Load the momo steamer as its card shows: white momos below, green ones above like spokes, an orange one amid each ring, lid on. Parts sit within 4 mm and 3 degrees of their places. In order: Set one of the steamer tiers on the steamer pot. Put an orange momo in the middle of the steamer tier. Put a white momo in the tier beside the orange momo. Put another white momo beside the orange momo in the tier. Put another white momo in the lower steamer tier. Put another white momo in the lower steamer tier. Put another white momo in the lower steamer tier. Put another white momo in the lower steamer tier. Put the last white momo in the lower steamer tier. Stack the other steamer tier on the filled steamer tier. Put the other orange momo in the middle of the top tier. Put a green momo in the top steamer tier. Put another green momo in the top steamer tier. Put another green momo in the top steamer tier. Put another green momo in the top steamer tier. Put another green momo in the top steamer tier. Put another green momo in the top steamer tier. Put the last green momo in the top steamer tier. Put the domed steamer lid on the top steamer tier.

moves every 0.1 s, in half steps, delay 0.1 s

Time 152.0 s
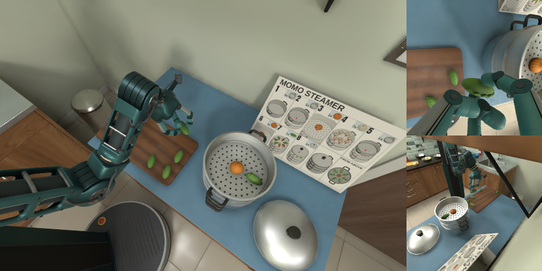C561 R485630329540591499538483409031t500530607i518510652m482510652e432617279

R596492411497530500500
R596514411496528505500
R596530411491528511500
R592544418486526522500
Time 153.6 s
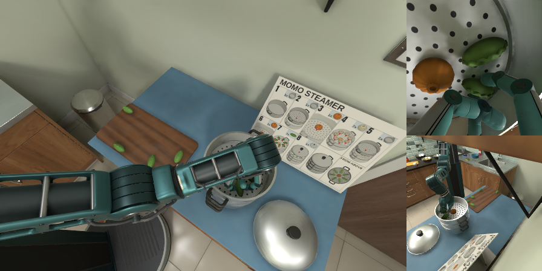C561 R530649287501596470503470405031t500530607i518510652m482510652e466593268

Ri511506500m489506500
Ri509505499m491505499
Ri508505498m492505498
Ri506504500m494503500
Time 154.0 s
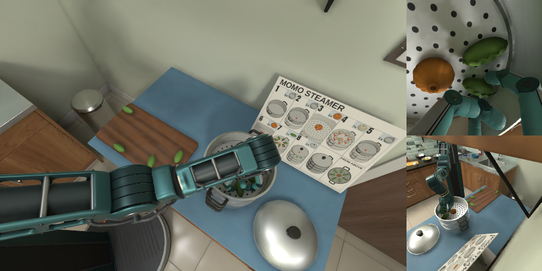C561 R530649287501596470503470405041t500530607i525514651m475514651e466593268

Ri502501501m498501501
hold
Rm501499501
hold
hold
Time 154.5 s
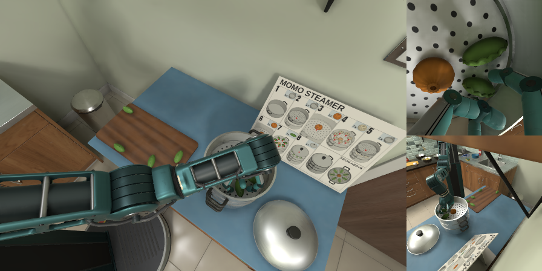C561 R530649287501596470503470405046t500530607i527516652m472516652e466593268

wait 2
R500490500
R500478500
R499456502501500498500
R493440502504500495500
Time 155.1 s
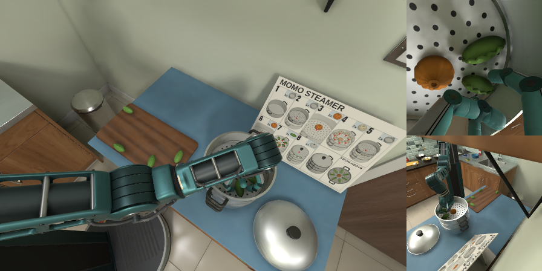C561 R530647287501596470503470405045t500530607i527516652m473516652e466593268

R479432506509500489500
R463434510517500483500
R438446518525500479500
R415462523532500480500
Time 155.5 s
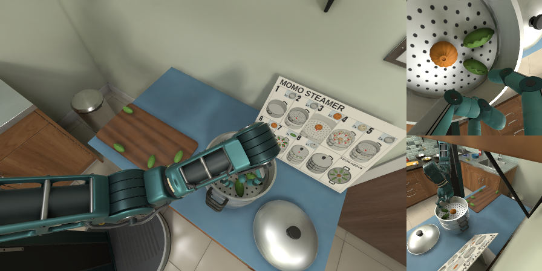C561 R526634289509597477501477403045t500530607i527516652m473516652e462599267

R399476530536498486500
R387488535537496497500
R380502540536496510500
R379520542536496517500
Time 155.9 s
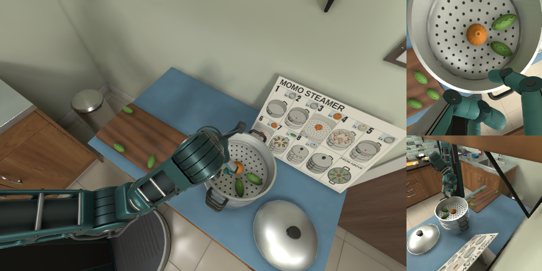C561 R506628295520598502501502400045t500530607i527516652m473516652e446614262

R379538542533498520500
R379560542532498521500
R388576540529500519500
R406588531522500514500
